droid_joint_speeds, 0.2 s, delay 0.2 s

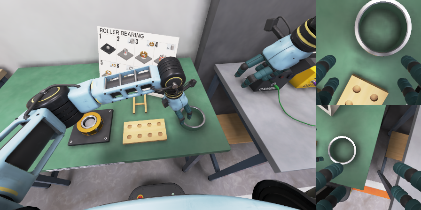R joints 74 84 -42 125 100 -101 116, 398 -321 280, 30 9 -95, 27 -96 0, 64, tips 19 -40 124, 19 40 123, -19 40 124, -19 -40 124. L joints 75 5 -79 94 -109 87 -66, 412 -115 104, 11 -22 -97, -88 -47 1, 89, tips 19 53 131, 19 -53 131, -19 -52 131, -19 52 131. Torso joints 707. Base. Camera 127 -10 539, 59 -5 -80, -9 -100 0

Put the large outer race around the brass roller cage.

[0.13, 0.18, 0.17, 0.23, 0.28, 0.00, 0.15, 0.43, 0.000, 0.000, 0.000, 0.000, 0.000, 0.000, 0.000, 0.000, 0.000, 0.000, 0.000, 0.000, 0.03, -0.39, -0.06, -0.50, 0.01, -0.11, -0.31, 0.00, 0.000, 0.084, -0.015, 0.000, -0.089, -0.015, 0.000, -0.085, -0.015, 0.000, 0.085, -0.015, 0.000, 0.000, 0.000, 0.00]
